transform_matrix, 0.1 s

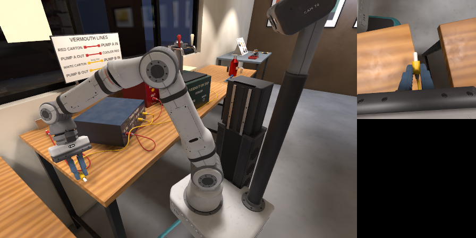R 424 -253 51, 1 40 -92, 99 15 8, 14. Base. Camera 443 285 507, -57 -66 -49, -76 65 0
matrix: -0.164 0.986 0.013 0.424 0.906 0.146 0.396 -0.253 0.389 0.077 -0.918 0.051; gripper: 0.014
base: 0.000 0.000 0.000

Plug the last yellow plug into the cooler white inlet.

matrix: -0.165 0.986 0.014 0.417 0.906 0.146 0.397 -0.252 0.390 0.078 -0.918 0.058; gripper: 0.000
